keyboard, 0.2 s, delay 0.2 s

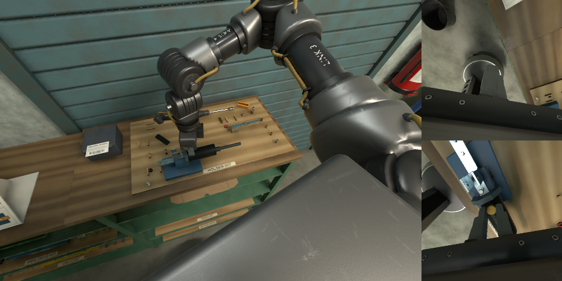R -66 485 343, 0 100 0, -4 0 100, 16. L -499 401 74, 0 100 0, 36 0 93, 0. Base. Head -30 52. Camera 593, 0 79 62, 100 0 0

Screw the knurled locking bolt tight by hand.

R> r1 w1 q10 z15
